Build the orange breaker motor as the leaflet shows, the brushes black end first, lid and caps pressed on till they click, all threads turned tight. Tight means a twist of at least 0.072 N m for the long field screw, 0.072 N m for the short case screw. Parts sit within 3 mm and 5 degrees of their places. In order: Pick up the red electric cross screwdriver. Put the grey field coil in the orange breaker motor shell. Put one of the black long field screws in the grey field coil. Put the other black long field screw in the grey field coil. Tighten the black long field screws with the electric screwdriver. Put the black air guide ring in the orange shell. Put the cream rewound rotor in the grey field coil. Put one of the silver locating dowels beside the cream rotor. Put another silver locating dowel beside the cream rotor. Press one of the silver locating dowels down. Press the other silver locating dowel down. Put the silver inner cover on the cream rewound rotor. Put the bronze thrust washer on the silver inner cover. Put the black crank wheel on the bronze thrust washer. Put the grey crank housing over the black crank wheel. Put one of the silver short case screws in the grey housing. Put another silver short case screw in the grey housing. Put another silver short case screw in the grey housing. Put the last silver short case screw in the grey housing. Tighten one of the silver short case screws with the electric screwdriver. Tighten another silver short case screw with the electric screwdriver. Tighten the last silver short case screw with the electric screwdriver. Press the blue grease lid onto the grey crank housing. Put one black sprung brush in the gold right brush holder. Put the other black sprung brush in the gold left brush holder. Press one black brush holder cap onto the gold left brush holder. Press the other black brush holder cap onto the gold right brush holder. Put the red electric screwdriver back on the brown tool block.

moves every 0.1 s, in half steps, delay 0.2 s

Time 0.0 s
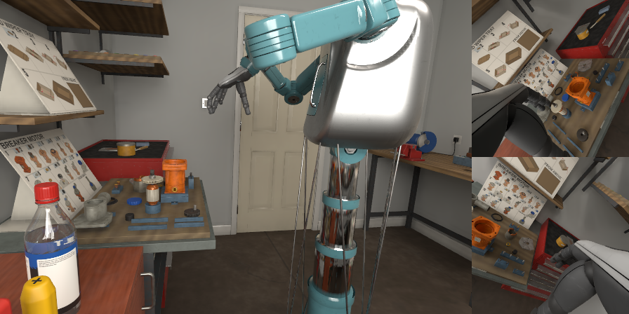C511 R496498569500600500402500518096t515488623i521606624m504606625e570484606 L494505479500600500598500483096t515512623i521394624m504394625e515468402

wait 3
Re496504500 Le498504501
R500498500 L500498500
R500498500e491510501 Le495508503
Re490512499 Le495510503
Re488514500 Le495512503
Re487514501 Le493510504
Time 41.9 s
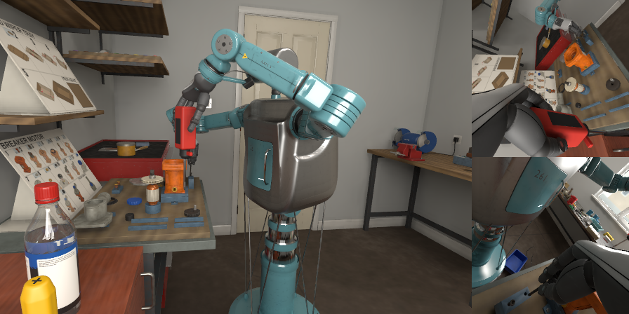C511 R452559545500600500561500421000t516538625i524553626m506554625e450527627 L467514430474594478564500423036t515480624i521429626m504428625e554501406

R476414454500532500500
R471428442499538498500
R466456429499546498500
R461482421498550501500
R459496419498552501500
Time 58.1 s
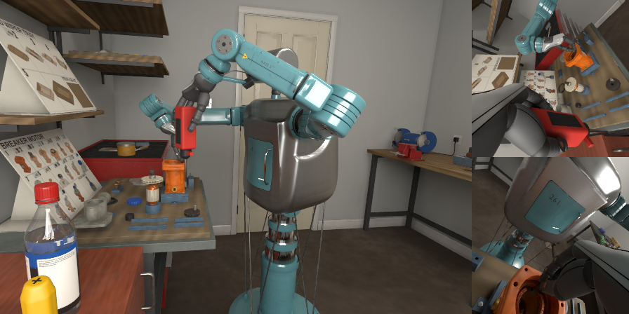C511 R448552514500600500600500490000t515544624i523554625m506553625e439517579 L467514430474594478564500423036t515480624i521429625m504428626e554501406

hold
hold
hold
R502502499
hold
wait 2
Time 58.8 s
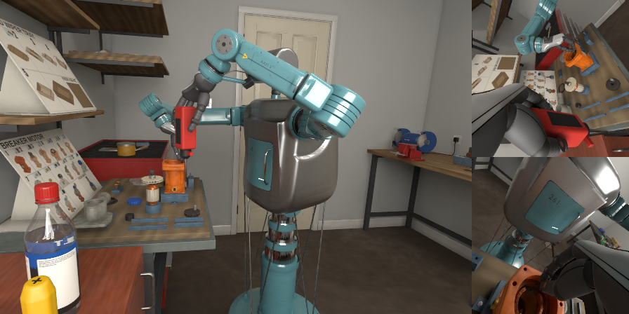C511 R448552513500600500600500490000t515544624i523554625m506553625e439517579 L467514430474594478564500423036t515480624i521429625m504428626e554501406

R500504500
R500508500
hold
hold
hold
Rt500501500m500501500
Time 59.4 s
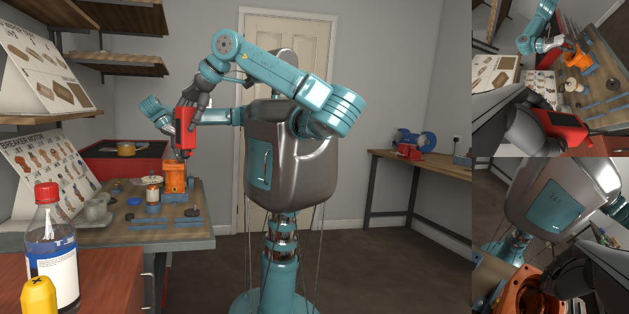C511 R448553513500600500600500490000t515544624i523554625m506553625e439517579 L467514430474594478564500423036t515480624i521429625m504428626e554501406

Rt500496500i501503500m500503500
Rt500491500i501506500m500507500
Rt500489500i501507500m500507500
hold
hold
R502490499 Lt503474493i499518495
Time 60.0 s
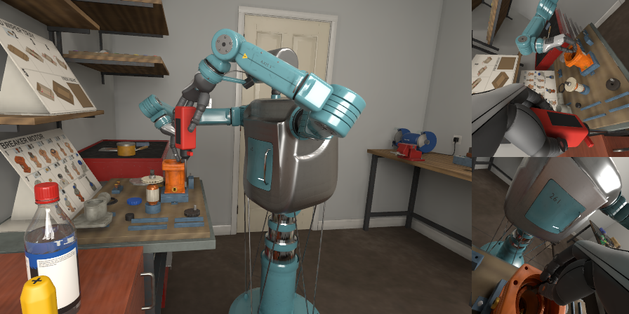C511 R448553513500600500600500490009t515535624i524559625m506560625e439517579 L467514430474594478564500423036t515480624i521429625m504428626e554501406

R503472501i500502501
R501468502
R500482500
R500496500
hold
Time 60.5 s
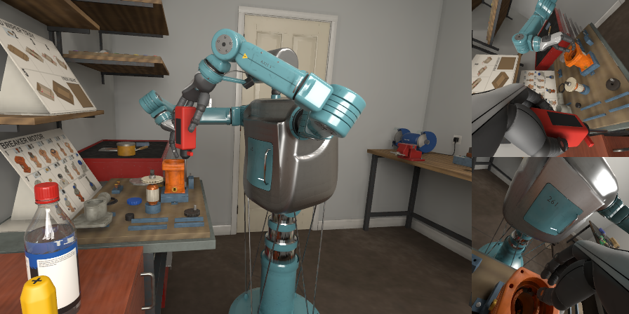C511 R448548513500600500600500490014t515533624i524561626m506561625e439515578 L467514430474594478564500423036t516480624i521429625m504428626e554501406

hold
R496492531500522500500
R490484560500544500500e493496596
R486480577500554500500e500492618
R486480577500554500500e510494616
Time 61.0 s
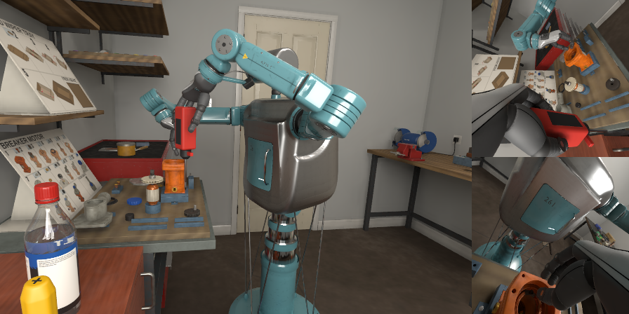C511 R447547519500600500597500475014t515533624i524561626m506561625e438515588 L467514430474594478564500423036t516480624i521429625m504428626e554501406

R490480575500554500500e519494611
R490482575501554497500e528494610
R488482576499554498500
R486480577500554500500
R488480576500554500500
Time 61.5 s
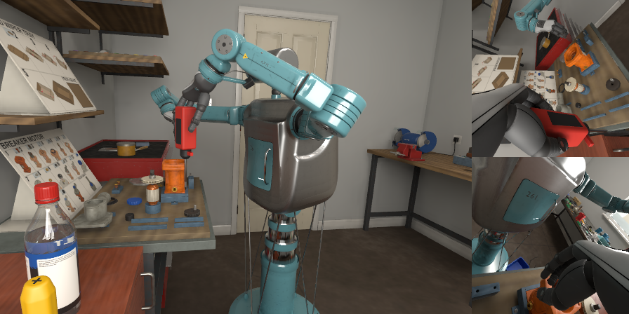C511 R443541540500600500572500431014t515533624i524561626m506561625e444513618 L467514430474594478564500423036t516480624i521429625m504428626e554501406

R488480576500554500500
R487480574502554499500
R487482574502554499500
R488482576500554500500
R488480576500554500500
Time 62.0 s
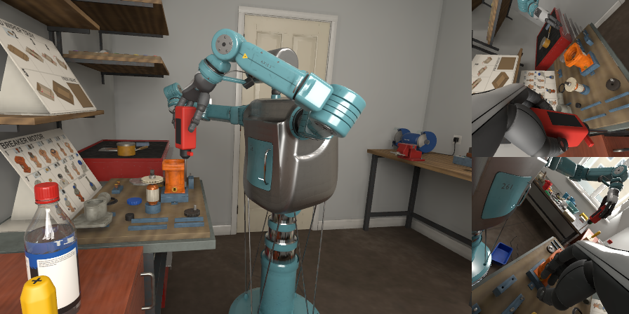C511 R440536560500600500529500404014t515533624i524561626m506561625e459511642 L467514430474594478564500423036t516480624i521429625m504428626e554501406

R488480576500554500500
R488482571500552500500
R490484560500544500500
R492488547500534500500
R494494528500520500500
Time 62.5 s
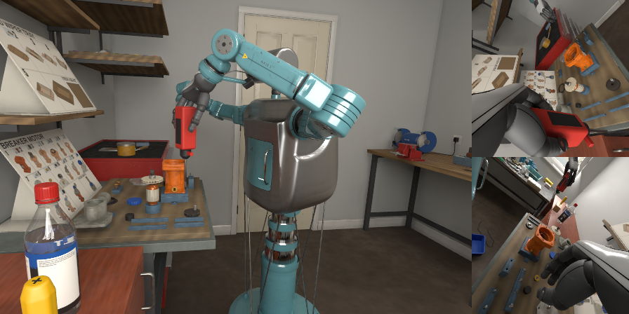C511 R437531579500600500482500402014t515533624i524561626m506561625e478510656 L467514430474594478564500423036t516480624i521429625m504428626e554501406

R499498510
hold
hold
hold
B509497501
B522492502
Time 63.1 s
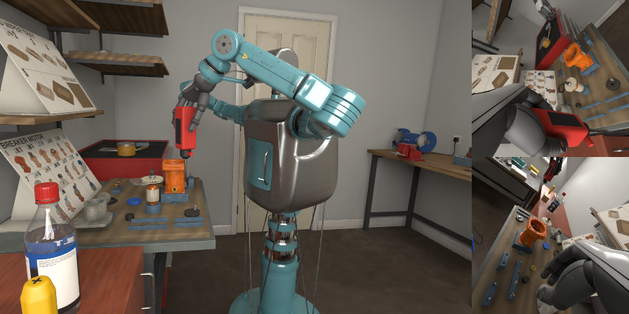C511 R436530582500600500473500404014t515533624i524561626m506561625e481510658 L467514430474594478564500423036t516480624i521429625m504428626e554501406

B532488502
B533488502
B524491502
hold
hold
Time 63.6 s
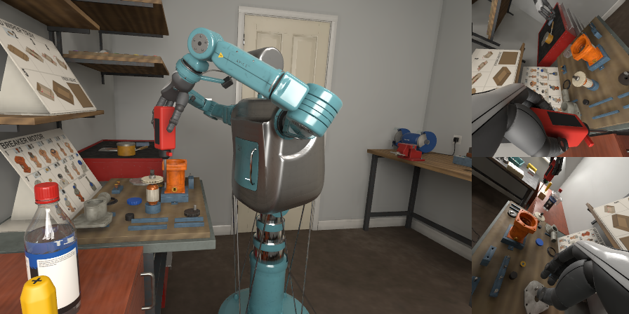C511 R420531580500600500474500403014t515533624i524561626m506561625e465510656 L452515428474594478565500424036t516480624i521429625m504428626e540501405

hold
hold
hold
hold
hold
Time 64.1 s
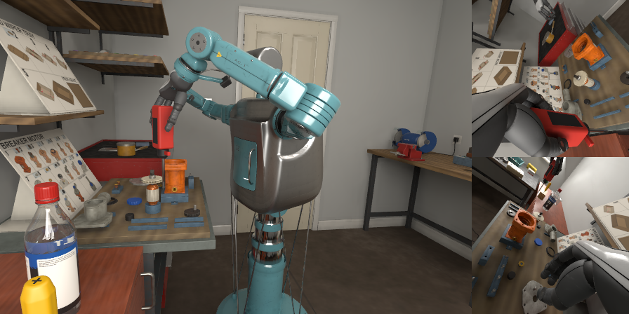C511 R421531580500600500474500403014t515533624i524561626m506561625e465510656 L453514428474594478565500424036t516480624i521429625m504428626e540501405

L494496536
L486494572
L480490597t501474493m500508497
L481490606
L480492609e444474520
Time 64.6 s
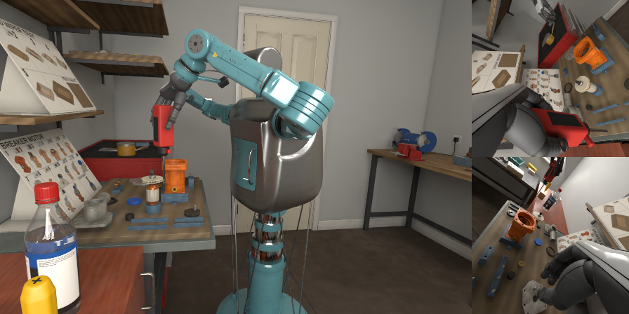C511 R421531580500600500474500403014t515533624i524561626m506561625e465510656 L450513441474594477565500424036t516480624i521429625m504428626e534499406

L479492607e441466527
L480490609e439468531
L480492609e436468537
L479492607e436464544
L479490607
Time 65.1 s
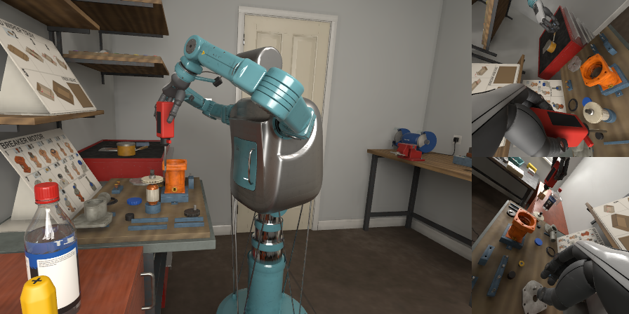C511 R421531580500600500474500403014t515533624i524561626m506561625e465510656 L445512470474594477565499424036t515480624i521429625m504428625e518491414

L480490609
L479492607
L478492605501502502500
L482494600
L485510582e460482557
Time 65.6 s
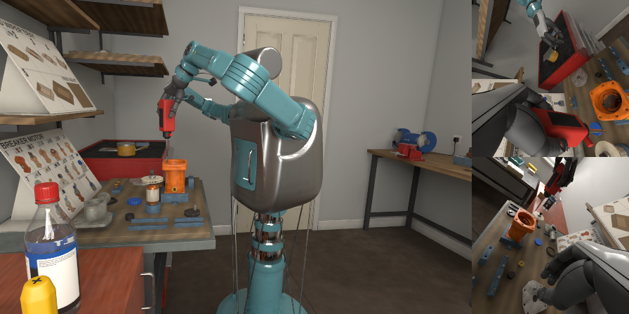C511 R421530580500600500474500403014t515533624i524561626m506561625e465510656 L439510498474594477565500424036t515480624i521429625m504428625e500483430

L489528558e474494537
L495542529
L499544510
L500526500
L502508499
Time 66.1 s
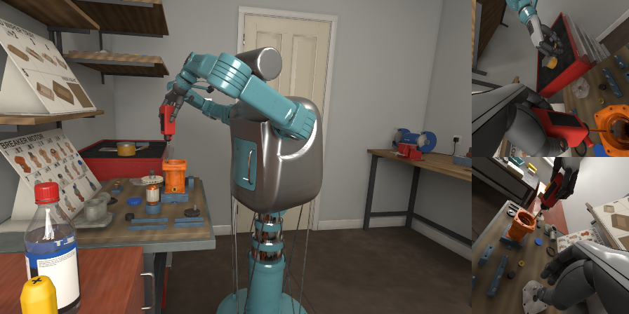C511 R421531580500600500474500403014t515533624i524561626m506561625e465510656 L436518512474594478564500423036t515480624i521429625m504428625e493483438

hold
hold
L502506499
L502512499
L502516499
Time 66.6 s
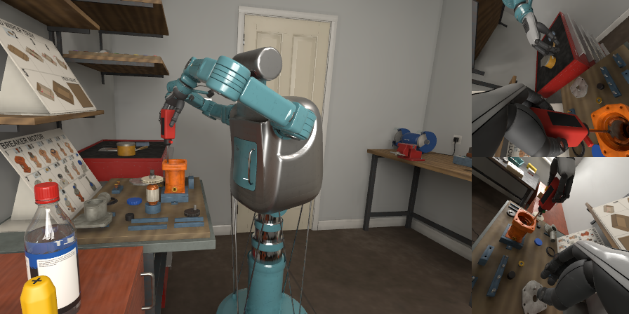C511 R421530580500600500474500403014t515533624i524561626m506561625e465510656 L437520512473594478564500423036t515480624i521429625m504428625e493484438

L500514500
hold
L502506499499500498500
hold
L500504500
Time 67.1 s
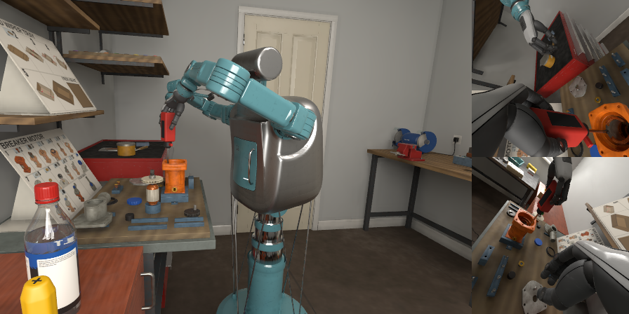C511 R421530580500600500474500403014t515533624i524561626m506561625e465510656 L437522512473594478564500423036t515480624i521429625m504428625e493485437

hold
hold
L502508499
L502510499
hold
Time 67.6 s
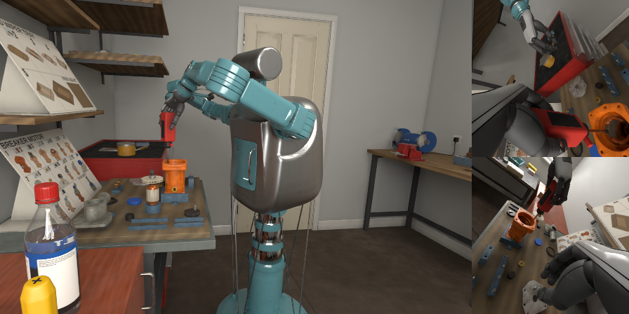C511 R421530580500600500474500403014t515533624i524561626m506561625e465510656 L437522512473594478564500423036t514480624i521429625m504428625e493485437

L500510500
L499512498
hold
hold
hold
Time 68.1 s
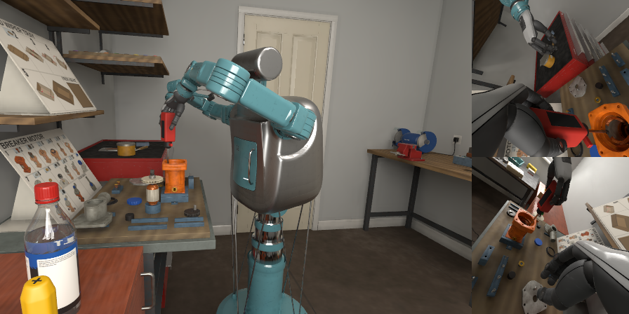C511 R421530580500600500474500403014t515533624i524561626m506561625e465510656 L437522512473594478564501423036t514480624i521429625m504428625e493485437

hold
L500512500
hold
Lt504474494
hold
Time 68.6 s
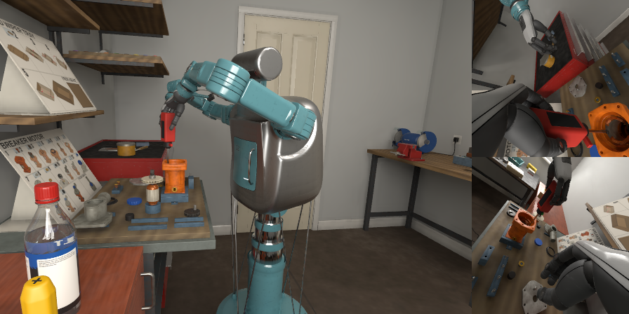C511 R421530580500600500474500403014t515533624i524561626m506561625e465510656 L437522512473594478564501423036t514480624i521429625m504428625e493485437

hold
hold
L501512497t505473493m500508498
hold
hold
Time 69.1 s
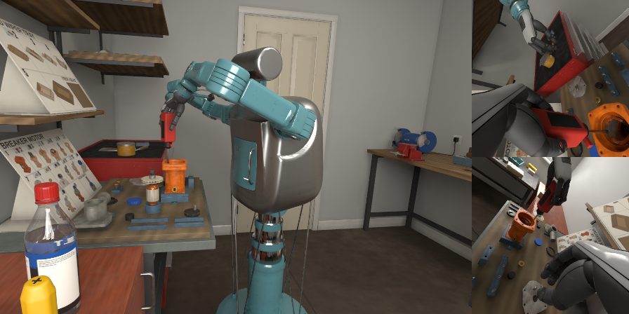C511 R421530580500600500474500403014t515533624i524561626m506561625e465510656 L437522512473594478564500423036t514480624i521429625m504428625e493485437

hold
hold
hold
hold
hold
